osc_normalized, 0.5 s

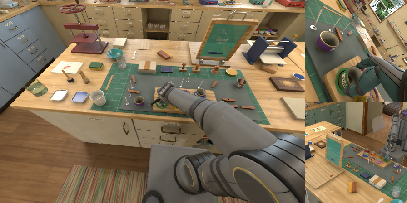R 386 154 66, 3 -12 -99, 97 26 0, 52, tips 13 7 104, 18 71 105, 3 71 105. Base. Head 6 54. Camera 11 166 572, 58 6 -81, 10 -99 0

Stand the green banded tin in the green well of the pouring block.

[-0.003, -0.006, -0.053, 0.147, 0.044, -0.001, 0.07, 0.000, 0.000, 0.000, 0.000, 0.000, 0.000, 0.000, 0.000, 0.000, 0.000, 0.000, 0.000, 0.000, 0.000]
